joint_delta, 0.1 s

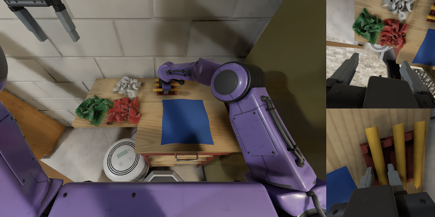R joints 118 -10 27 62 -25 -50 -33, 659 -20 885, 34 1 -94, 94 0 34, 33. L joints 155 -10 -34 60 68 -129 23, 509 331 1266, 0 0 -100, 0 -100 0, 94. Torso joints 706. Base. Head 0 54. Camera 123 0 1411, 58 0 -81, 0 -100 0

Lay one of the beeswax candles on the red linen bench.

R500500500499500500500496 B500500500 E500499
